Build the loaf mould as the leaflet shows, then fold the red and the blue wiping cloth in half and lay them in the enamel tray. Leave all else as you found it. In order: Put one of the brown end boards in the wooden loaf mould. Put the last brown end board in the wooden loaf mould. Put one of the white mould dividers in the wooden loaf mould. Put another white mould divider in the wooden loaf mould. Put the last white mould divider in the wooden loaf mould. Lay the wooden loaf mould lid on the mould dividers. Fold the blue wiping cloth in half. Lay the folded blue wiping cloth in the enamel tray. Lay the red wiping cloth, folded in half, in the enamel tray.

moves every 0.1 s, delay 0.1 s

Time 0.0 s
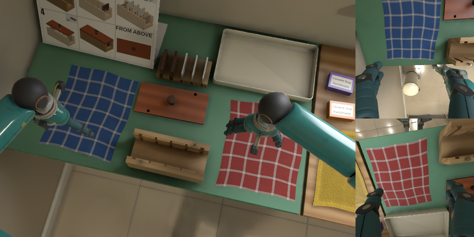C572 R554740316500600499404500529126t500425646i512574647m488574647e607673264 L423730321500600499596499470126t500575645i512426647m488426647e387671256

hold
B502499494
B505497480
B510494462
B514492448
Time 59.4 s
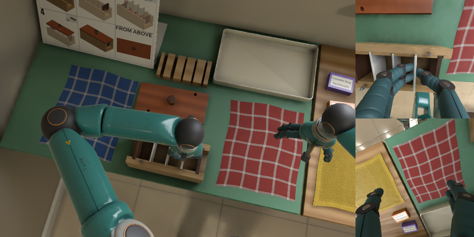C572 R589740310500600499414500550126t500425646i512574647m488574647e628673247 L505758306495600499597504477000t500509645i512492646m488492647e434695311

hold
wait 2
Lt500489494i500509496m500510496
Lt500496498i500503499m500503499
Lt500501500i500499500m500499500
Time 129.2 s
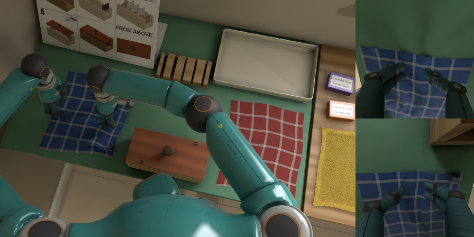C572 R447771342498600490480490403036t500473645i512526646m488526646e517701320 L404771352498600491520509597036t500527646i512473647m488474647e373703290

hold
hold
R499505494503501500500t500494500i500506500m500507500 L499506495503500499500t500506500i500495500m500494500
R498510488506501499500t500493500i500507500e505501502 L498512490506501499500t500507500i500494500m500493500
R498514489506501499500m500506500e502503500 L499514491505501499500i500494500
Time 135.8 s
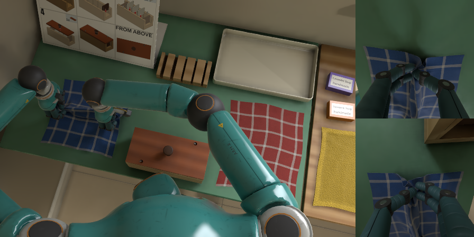C572 R446771339500600500478500402000t500496642i512509645m488509645e518700321 L404772349500600499521501598000t500504642i512492646m488490645e368703284

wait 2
Rt500506497i500493498m500492497 L500501500t500494497i500509496m500506498
Rt500497501i500501500m500500499 Lt500503501i500500499m500499500
R500501500t500487503i500508501m500509501 Lt500514503i500491500m500493501
Rt500483503i500511501m500512501 Lt500517504i500488501m500490502
Ri500510502 Lt500515503i500488502
Rt500493501 Lt500507501i500494501m500495501
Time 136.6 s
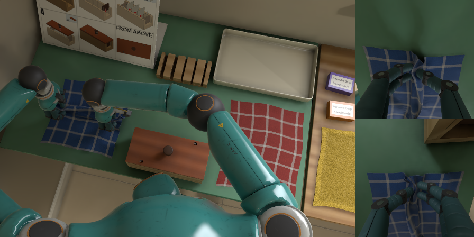C572 R446771339500600500478500402013t500485644i512515646m488515646e518700321 L404772349500600499521501598012t500515644i512486646m488484646e368703284

hold
hold
L500501500
R500501500 L500502500
R500504501 L500504500
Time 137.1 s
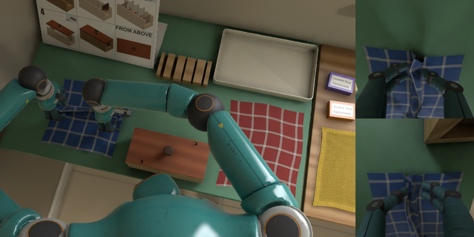C572 R446771339500600500478500402025t500479645i512521647m488520646e518700321 L404773349500600499521501598024t500521645i512480647m488480647e368703284

R500507502 L500506501
R501509502 L500508501
R501509502 L500509501
R501508502 L500508501
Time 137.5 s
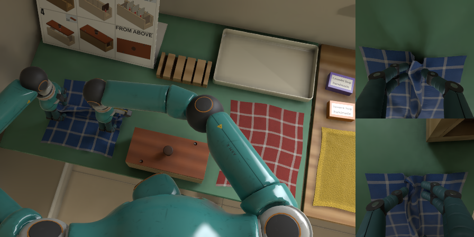C572 R446774339500600500479500402025t500479645i512521647m488521646e518702321 L404775349500600499521501598024t500521645i512480647m488480647e369704284

R500506501 L500507501
R500504501
L500502500
hold
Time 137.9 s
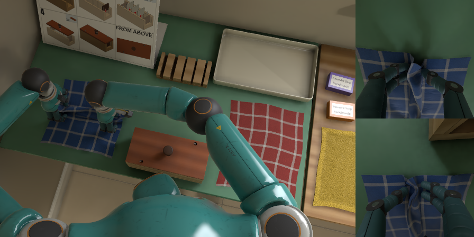C572 R446777340500600500478499402025t500479645i512521647m488521646e517703320 L404777349500600499521501598024t500521645i512480647m488480647e369706284

hold
Rt500505500i500494500m500495500 Lt500495500i500505500m500505500
L500501501
Rt500505500 Lt500495500i500505500m500505500
Rt500505500i500493499m500495500 L500501501t500495500i500506500m500506500
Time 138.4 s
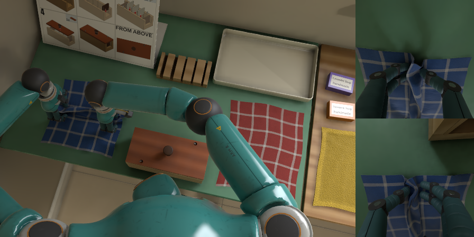C572 R446776339500600499478499402018t500483645i512519647m488517646e517703320 L404777349500600499521501598018t500518645i512481647m488483647e370706285

Rt500505500i500493499m500495500 Lt500495500i500501500m500505500
Rt500505500i500493499m500495500 Lt500495500i500501499m500505500
Rt500505500i500494500m500495500 Lt500495500m500506500
Rt500505500i500494500m500495500 Lt500495500m500506500
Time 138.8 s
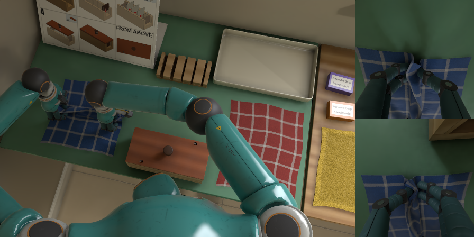C572 R446777340500600499478499402008t500488645i512514647m488512647e517703320 L404777349500600499521501598011t500513646i512481647m488488647e370706285

Rt500505500i500494500m500495500 Lt500495500i500501500m500506500
Rt500505500i500493499m500495500 Lt500495500m500502499
Rt500505500i500493499m500494500 L501502501501500500500t500495500
Rt500506500i500498499m500493500 L501501501t500495500
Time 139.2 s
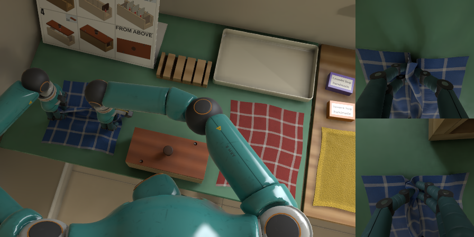C572 R446776340500600499478499402000t500492646i512510648m488508648e517703320 L404777349500600499521501598003t500506646i512482647m488490647e369706285

R500497501501499499500t500502499m500492499 L501497501t500497498i500503499m500504498
R500493501t500509496i500491497m500492496 L500493501t500492496i500508498m500509497
R499491500t500515492i500486495m500487493 L500490500t500487492i500512496m500514495
R499490500t500520489i500483493m500484491 L501490499t500485492i500512496m500515495
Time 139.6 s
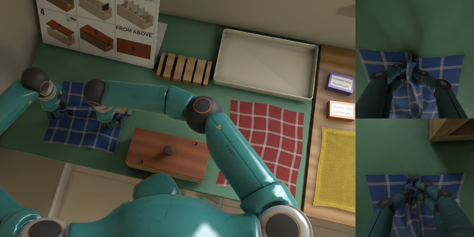C572 R447775340501600500479500402000t500492647i512509647m488507649e517702320 L404776349500600500521500598000t500504645i512484646m488491646e369705284

R499490500m500483492 L501490499t500486492m500514494
R499491500 L500491500
Rt500519490 L500495500501501500500m500514494
hold
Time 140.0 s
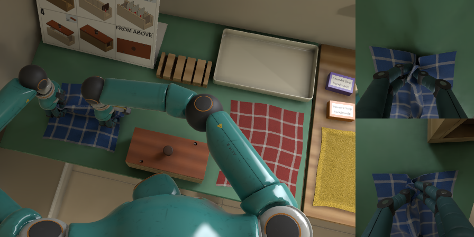C572 R446770340500600500479500402000t500493646i512507647m488507648e517700321 L404771349500600500521500598000t500503644i512489645m488492647e369703284

R500500499 L500500500500500500500
hold
hold
hold
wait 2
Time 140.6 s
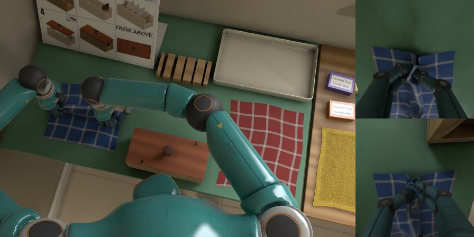C572 R446770340501600500479500402000t500493646i512507647m488507648e517700321 L404771349500600500521500598000t500503644i512489645m488492647e368703284

hold
hold
R500500500
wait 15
R500488500 L500488500
R500475500 L500475500
R499463500 L500463500
R500457500e503474506 L501457499
